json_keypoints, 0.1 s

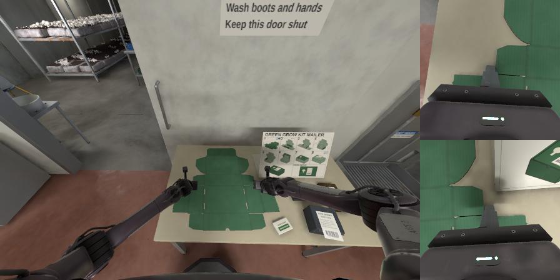R 562 -301 15, 53 0 -85, 0 -100 0, 0. L 559 122 15, 54 0 -84, 0 -100 0, 0. Base. Head 0 45. Camera 138 -2 819, 71 0 -71, 0 -100 0
{"right": {"points": [498.0, -301.2, 116.9, 562.0, -291.4, 15.5, 562.1, -311.4, 15.5]}, "left": {"points": [494.5, 122.2, 116.8, 558.9, 112.3, 15.5, 558.9, 132.3, 15.5]}, "base": [0.0, 0.0, 0.000], "head": [-0.001, 0.781]}

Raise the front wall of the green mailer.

{"right": {"points": [492.5, -276.2, 115.9, 556.0, -265.7, 14.2, 556.2, -285.7, 14.2]}, "left": {"points": [489.9, 146.5, 116.4, 553.9, 136.8, 14.9, 553.9, 157.1, 14.9]}, "base": [0.1, -0.1, 0.000], "head": [-0.001, 0.782]}
